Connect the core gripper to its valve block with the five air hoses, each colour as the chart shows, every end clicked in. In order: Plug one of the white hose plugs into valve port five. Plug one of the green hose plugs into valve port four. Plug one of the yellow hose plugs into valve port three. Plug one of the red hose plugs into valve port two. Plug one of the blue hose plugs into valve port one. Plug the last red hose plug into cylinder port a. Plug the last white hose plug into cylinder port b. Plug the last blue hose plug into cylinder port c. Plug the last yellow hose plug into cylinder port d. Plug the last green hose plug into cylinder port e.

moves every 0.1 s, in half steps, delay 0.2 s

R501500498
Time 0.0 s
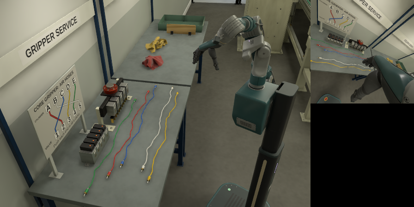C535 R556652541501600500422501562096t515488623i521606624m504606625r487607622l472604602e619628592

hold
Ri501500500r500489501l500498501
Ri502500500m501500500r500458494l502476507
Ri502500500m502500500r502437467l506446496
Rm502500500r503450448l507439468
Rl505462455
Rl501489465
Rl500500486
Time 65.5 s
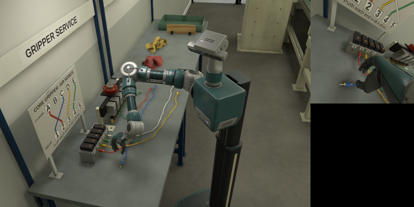C535 R445771523494600494417498555028t515525624i524569625m506569625r490540566l479539559e463683584

hold
hold
R503500499500500500500
hold
hold
hold
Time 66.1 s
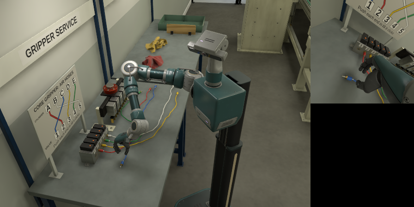C535 R448772522495600493408499540028t515525624i524569625m506569625r490540566l479539559e463683586

hold
R501500498
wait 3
R502518492
R499538486502498501500
R496554484
R497560486
R500548493
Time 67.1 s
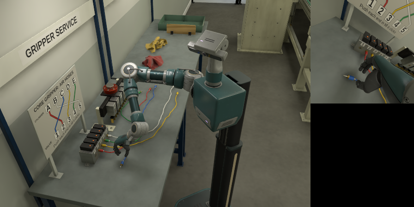C535 R448777521495600493408498539028t515525624i524569625m506569625r490540566l479539559e463686583

R502530497
R503518499
R503512499
hold
hold
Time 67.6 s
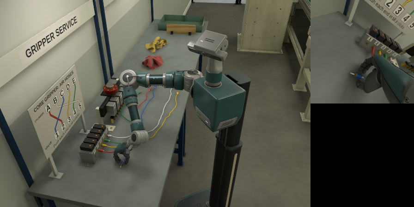C535 R447787519495600494408498539028t515525624i524569625m506569625r490540566l479539559e462693579

Rt500504500i500495500m500496500
hold
Ri500495500m500496500
Rt500505500i500495500m500496500
Rt500505500i500495500m500496500
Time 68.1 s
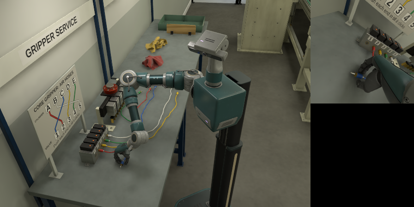C535 R447788519495600493408498539023t515526624i524564625m506565625r490540566l479539559e462693579

Rt500506500i500495500m500496500
Rt500506500i500495500m500495500
Rt500507499i500495500m500496500
Rt501508499i500494500m500495500
Rt500503499i500499500m500495500
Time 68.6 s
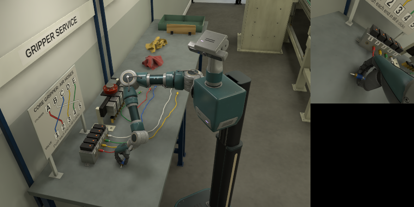C535 R447788518496600493408499539014t514529625i524558626m506560625r490540566l479539559e462693579

Rt501506499i499497499m500499500
Rt501512496i498495497m500497498r500500499l500500499
Rt502519494i498492497m500495497r500500497l500500497
Rt502521493i498491496m499493496
Rr500500497l501500497
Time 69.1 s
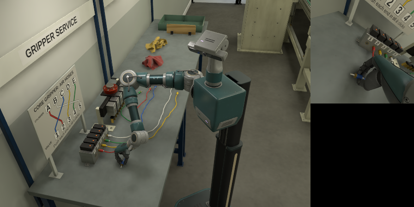C535 R447788519495600493408498539010t515531625i524555626m506557625r490540566l479539559e462693579

Rr500500497l501501498
Rl501501498
Rr500500497l500500498
hold
Rr500501497l500500498
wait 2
Rr500501498l500501499
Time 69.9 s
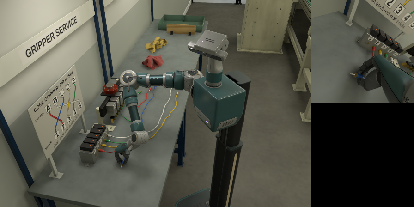C535 R447788518495600493408498539008t514533624i524555625m506556625r490540559l479540554e462693579

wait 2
R502484501500502500500r499502499l500501499
R503466502500508500500
R503462499500524500500
R504470498500540500500e497492475
R505474496503550499500
